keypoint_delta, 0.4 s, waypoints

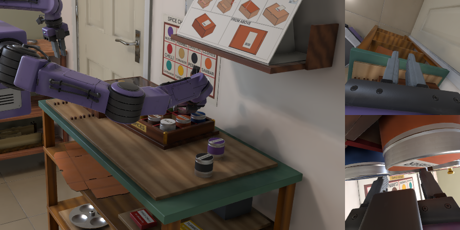R 70 541 1557, -13 59 80, -99 0 -16, 63. L -449 463 1939, 11 98 18, 72 -20 66, 18. Base. Camera 1466, 2 35 94, 100 -5 0

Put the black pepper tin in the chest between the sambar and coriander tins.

R504458469499493506503512492 L500500500 B500500500
